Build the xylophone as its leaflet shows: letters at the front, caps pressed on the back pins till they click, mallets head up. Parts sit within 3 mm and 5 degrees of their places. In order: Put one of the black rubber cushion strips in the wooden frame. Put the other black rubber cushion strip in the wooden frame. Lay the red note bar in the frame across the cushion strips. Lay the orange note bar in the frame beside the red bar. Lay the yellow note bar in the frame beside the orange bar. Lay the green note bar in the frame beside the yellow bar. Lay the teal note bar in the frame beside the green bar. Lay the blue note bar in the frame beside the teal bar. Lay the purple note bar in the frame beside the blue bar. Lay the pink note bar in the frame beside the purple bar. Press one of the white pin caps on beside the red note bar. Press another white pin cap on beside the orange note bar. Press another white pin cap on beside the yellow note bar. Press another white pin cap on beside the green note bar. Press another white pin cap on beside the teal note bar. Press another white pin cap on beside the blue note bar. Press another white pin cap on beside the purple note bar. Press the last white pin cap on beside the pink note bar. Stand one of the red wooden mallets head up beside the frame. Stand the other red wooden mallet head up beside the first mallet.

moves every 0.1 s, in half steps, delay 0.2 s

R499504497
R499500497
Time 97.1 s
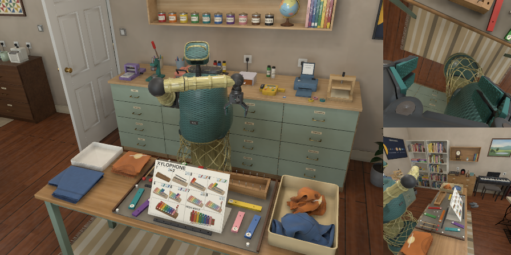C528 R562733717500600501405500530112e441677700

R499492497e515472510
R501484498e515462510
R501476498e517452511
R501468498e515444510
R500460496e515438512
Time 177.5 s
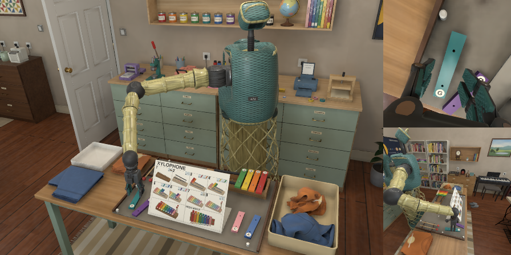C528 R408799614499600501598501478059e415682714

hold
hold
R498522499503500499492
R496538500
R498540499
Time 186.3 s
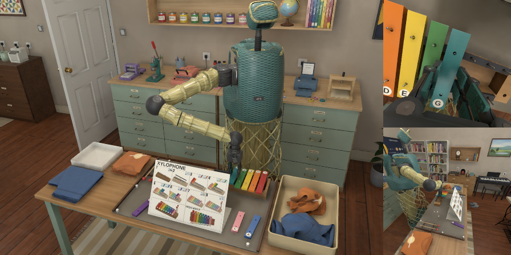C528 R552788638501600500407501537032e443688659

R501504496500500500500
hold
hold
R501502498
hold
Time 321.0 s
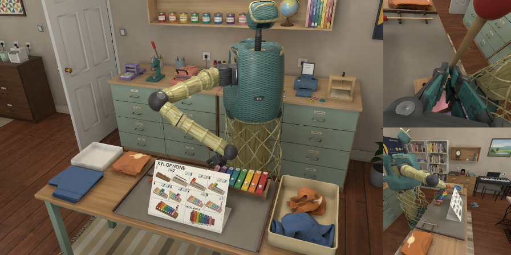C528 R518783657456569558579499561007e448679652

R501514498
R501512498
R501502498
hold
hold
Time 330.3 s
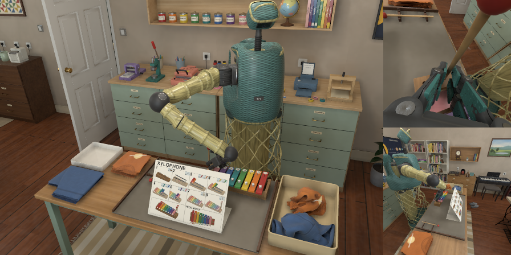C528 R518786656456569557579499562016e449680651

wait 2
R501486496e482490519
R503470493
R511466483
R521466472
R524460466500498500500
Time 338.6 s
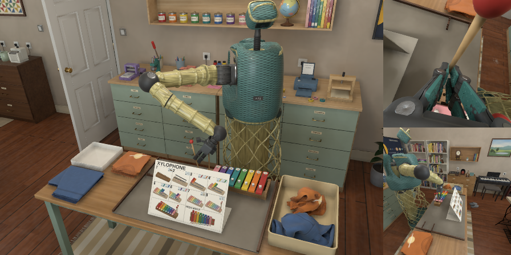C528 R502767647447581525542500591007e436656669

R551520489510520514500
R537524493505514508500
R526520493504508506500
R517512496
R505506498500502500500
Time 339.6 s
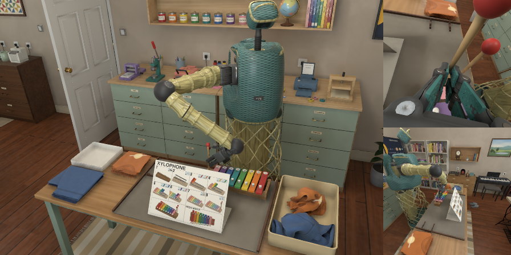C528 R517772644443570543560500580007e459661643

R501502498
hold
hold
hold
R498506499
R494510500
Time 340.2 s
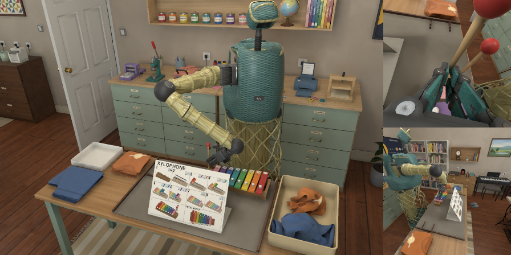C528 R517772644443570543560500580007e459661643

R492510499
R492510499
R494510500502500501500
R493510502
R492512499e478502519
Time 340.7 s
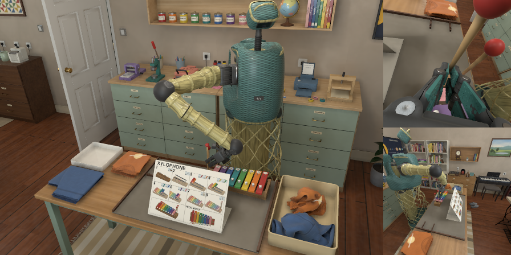C528 R516773645443570543560500580007e458662644

R492512499e478500519
R494510500
R496506499
R498506499
R498506499
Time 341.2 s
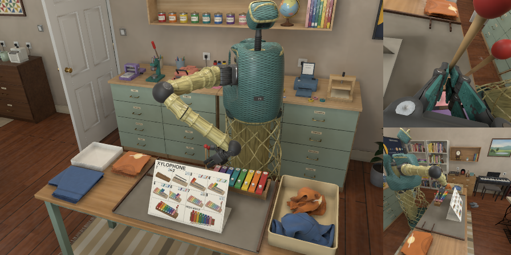C528 R514775646443569544560499580007e456664645

R499510497
R501514498
R501502498
hold
hold
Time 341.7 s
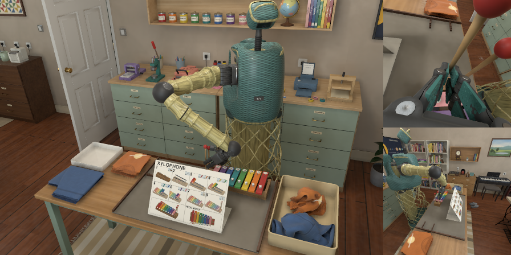C528 R513776646443569544560499580007e456664645

hold
hold
hold
R507494494501502498500
R512486490
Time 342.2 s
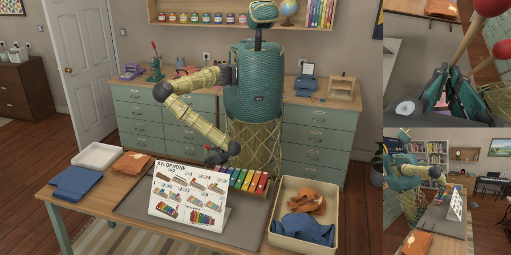C528 R513775646442569544560499580007e456664645

R510490491
hold
hold
hold
hold
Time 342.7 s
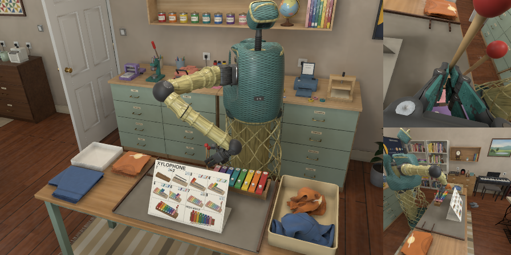C528 R515773645443570544560499580007e457662645

hold
R499506497
R496510500
R495512502502500501500
R496512500
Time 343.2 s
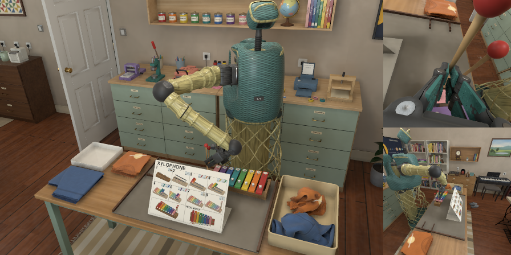C528 R515773645443570544561499580007e457662645

R496510499
R498508499
R498506499
R498508499
R501510498
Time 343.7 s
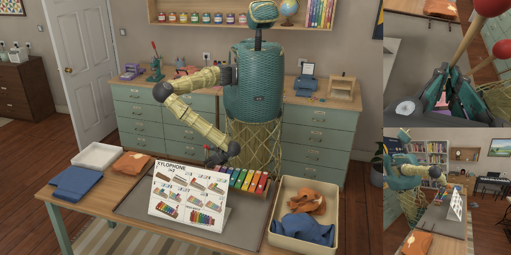C528 R513775646443569545561498580007e456663645

R501514496
R501514496
R501514496
R501514498
R501514498
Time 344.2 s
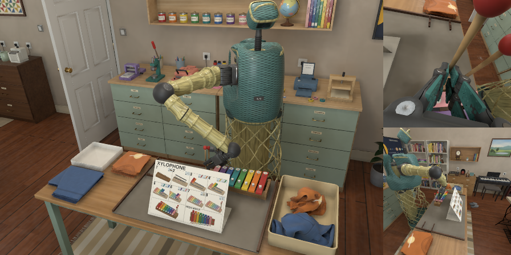C528 R513778646443569545561498580007e457665645

R501514498
R501514498
R501514498
R501514498
R501514496
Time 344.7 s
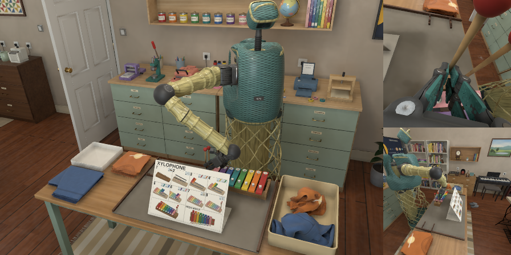C528 R513781646443569545560498580007e458666644

R501514496
R501514498
R501516498
R501516498e488500510
R501512496e488498510
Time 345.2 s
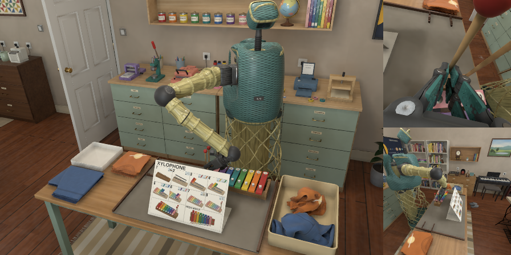C528 R513784646443569545561498580007e458668643

Re487498512
R501506498500500500510
R501506498500500500506
R500502496
R501500496
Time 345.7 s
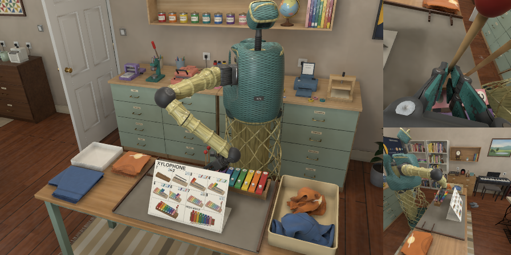C528 R513785646443569545561498580017e459670643

hold
hold
hold
hold
hold
hold
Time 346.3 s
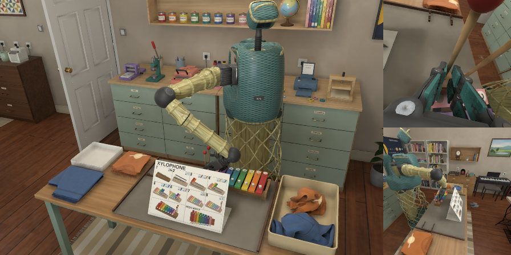C528 R514785646443569545561498580013e459670643

hold
hold
hold
R501504498500500500511
hold
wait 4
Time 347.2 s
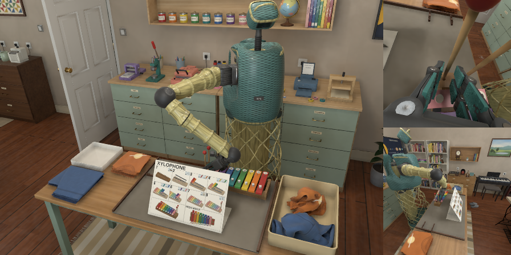C528 R514785646443569545561498580024e458670643

R496502494503500497500
R492502493505500493476
R493502495504500495500
hold
hold
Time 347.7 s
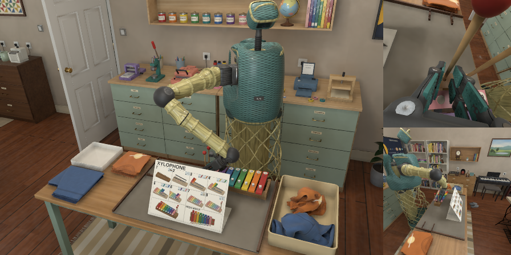C528 R512785645445570546561495579010e457670644

hold
R504502500497500503500
R508502501493500506500
R506504500496498505500
R503508497
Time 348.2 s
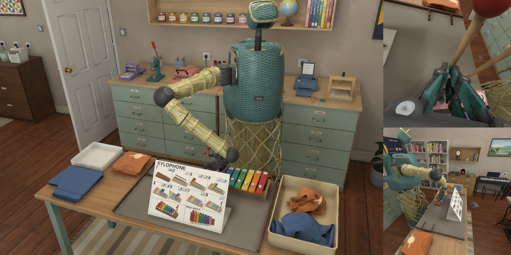C528 R513785646444570545561497579007e457670644

R501508496500500500500
R501506498500500500510
R501506498498500499506
hold
hold
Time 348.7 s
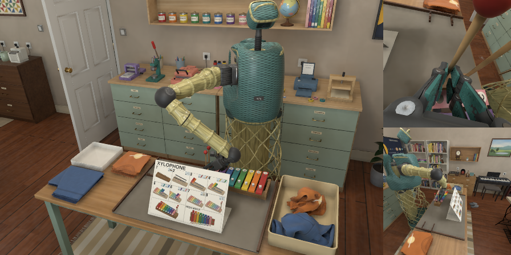C528 R513785646442569544560499580017e459670642

hold
hold
hold
hold
R501504498500500500511
hold
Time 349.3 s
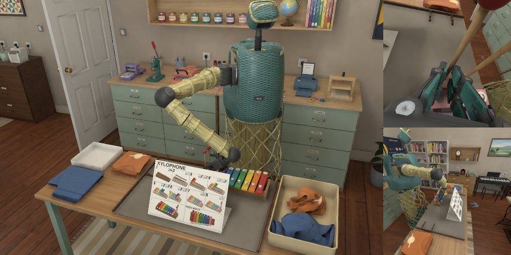C528 R513785646443569544560499580013e459670643

hold
hold
hold
hold
R498500499497500497500
R495498502496500494476
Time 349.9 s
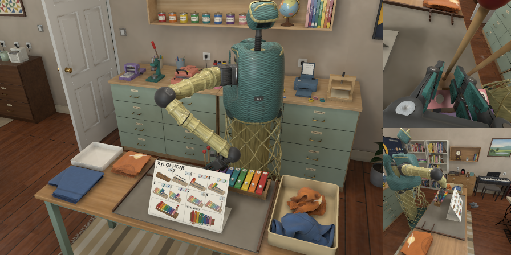C528 R513786646443569544560499580024e459670643

R495500502498502495500
R498502499499500497500
hold
hold
R505502493503500503500
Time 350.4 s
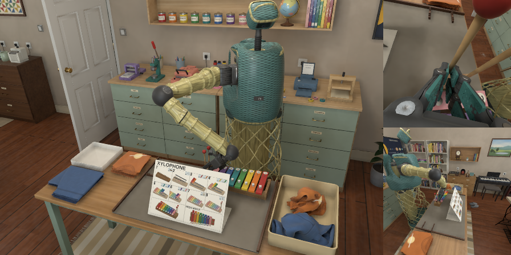C528 R513785647445572542560499580007e455669645

R505502491506500507500
R505506493
R503508497
R501508498
R501506498500500500510
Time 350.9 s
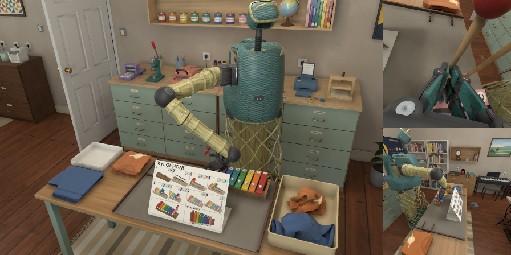C528 R513785646443569544560499580007e458670643

R501506498500500500506
hold
hold
hold
hold
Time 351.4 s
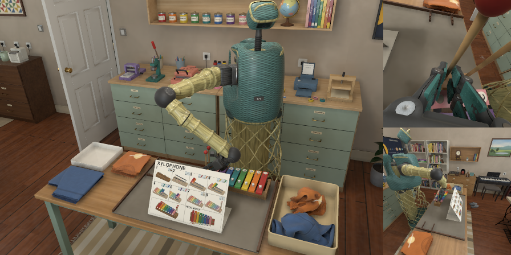C528 R513785646443569544560499580013e459670642

hold
hold
R499504497500500500511
hold
hold
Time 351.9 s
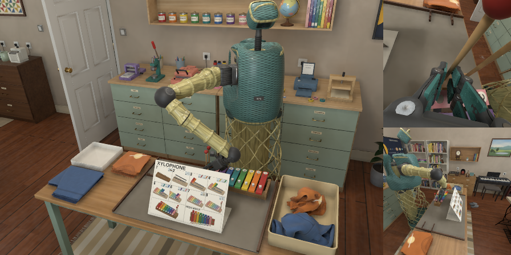C528 R513785646443569544560499580013e459670643

hold
hold
hold
hold
hold
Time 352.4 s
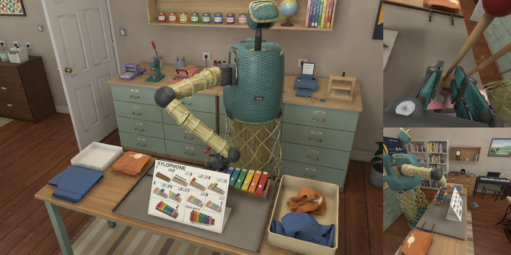C528 R513786646443569544560499580024e458670643

hold
hold
R502500501496500500500
R502498505492502499476
hold
R500504500498500499500
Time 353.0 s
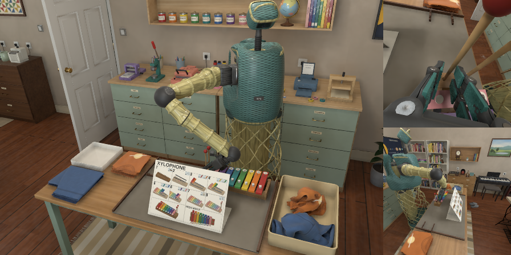C528 R513785646443570542560501580024e458669643

R501504496
hold
R500502494504500500500
R502502490508500501500
R501506492508500501500
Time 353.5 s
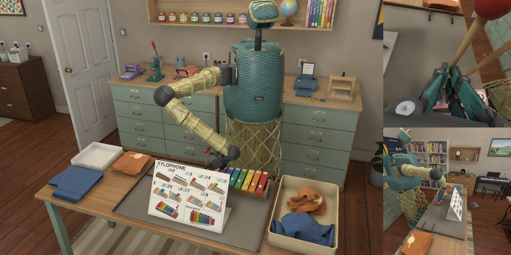C528 R513785647443571542561502580007e457669644

R500510496
hold
R501506498498500499510
R501506498498500499506
hold
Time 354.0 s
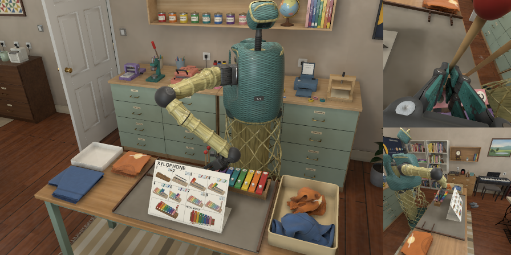C528 R513785646443569545561499579007e459670642

hold
hold
hold
hold
hold
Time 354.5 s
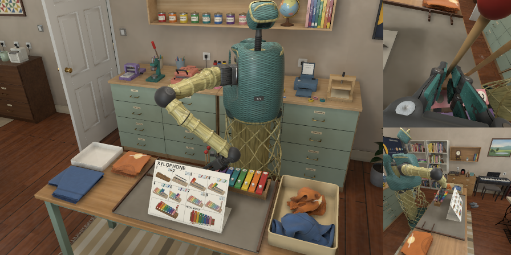C528 R513785646443569544561499579013e459670643

R501504498502500501511
hold
hold
hold
hold
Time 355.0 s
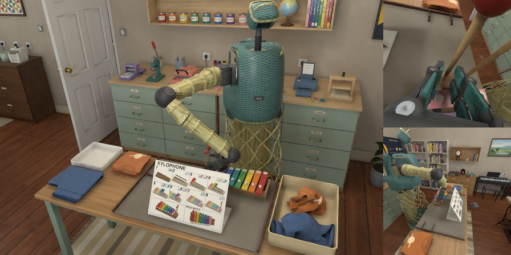C528 R513785646443569545561498579024e459670642

hold
hold
R502486494
R505468493e480474520
R516462487
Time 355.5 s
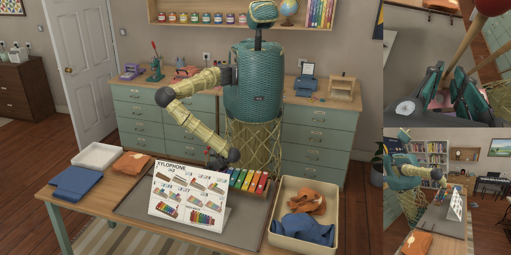C528 R513785646443569545561498579024e459670642

R527462478500500500500
R537458469
R545450466500500500540
R552438460500500500540
R554432459502500501540e544422480
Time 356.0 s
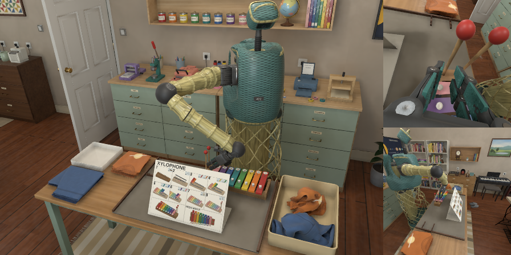C528 R520773640443570544560499580024e461664641

R546444464e542422484
R531464473
R516486487
hold
R499504497
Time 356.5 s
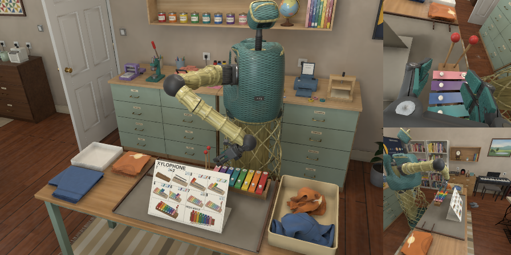C528 R532758632443569544560499580070e472651635

hold
hold
hold
hold
hold
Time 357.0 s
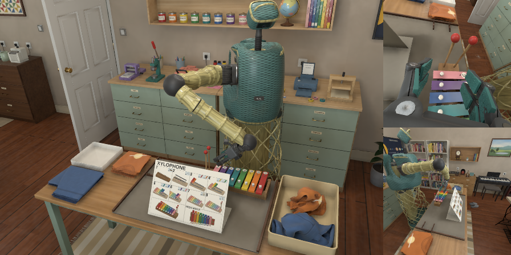C528 R532758632443569545560498580070e472651635

hold
hold
hold
hold
hold
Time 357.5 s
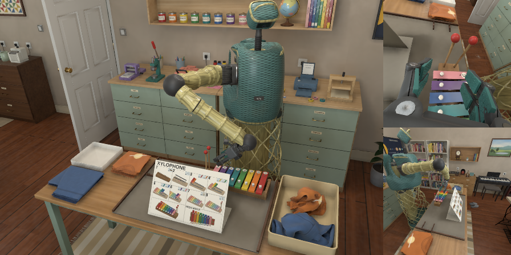C528 R531758632443569545560498580070e472651635

hold
hold
hold
hold
